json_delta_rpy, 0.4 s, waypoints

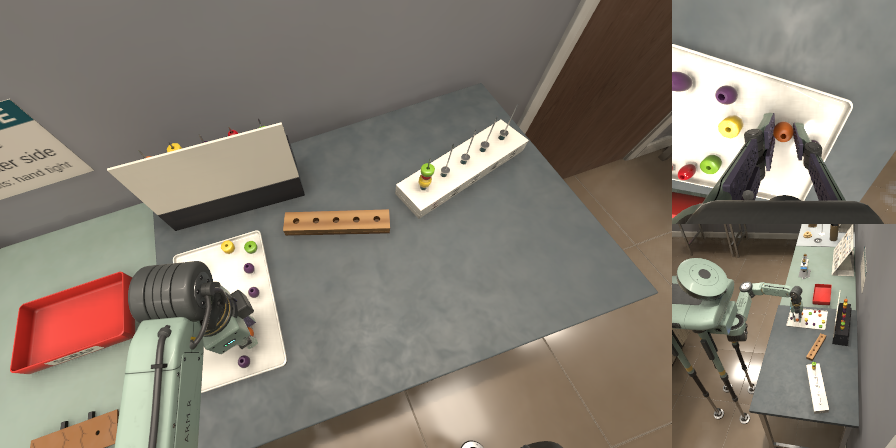R 563 295 886, 0 0 -100, -97 -24 0, 23. Base. Camera 382 125 1486, 48 -8 -88, -34 -94 -10

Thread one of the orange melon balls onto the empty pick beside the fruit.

{"arm": {"position": {"x": 1.9, "y": -4.1, "z": 12.7}, "grip": 0.17}, "base": {"forward": -0.1, "left": 0.1, "turn_left": 0.0}}
